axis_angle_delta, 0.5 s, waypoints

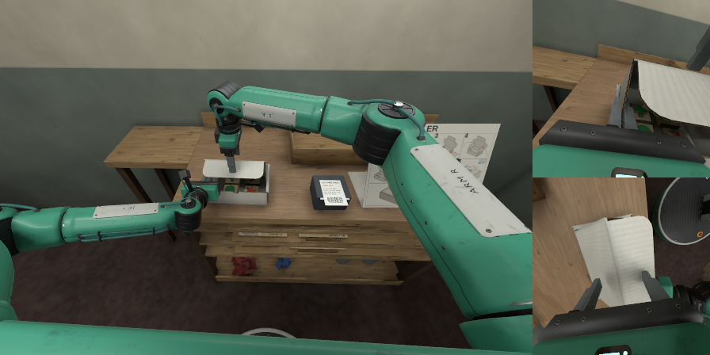R 631 134 183, 2 0 -100, -100 0 -2, 75. L 638 237 99, 97 1 -25, 1 -100 2, 2. Base. Head 3 46. Camera 136 6 618, 69 3 -72, 5 -100 0

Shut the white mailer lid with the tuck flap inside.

right position: 1.1 -0.1 -2.4; rotation: -0.03 -1.00 0.06 6.3; gripper: 5.6
left position: 0.1 0.1 0.1; rotation: -0.39 0.84 0.38 0.5; gripper: 0.0
base: 0.0 0.0 0.0
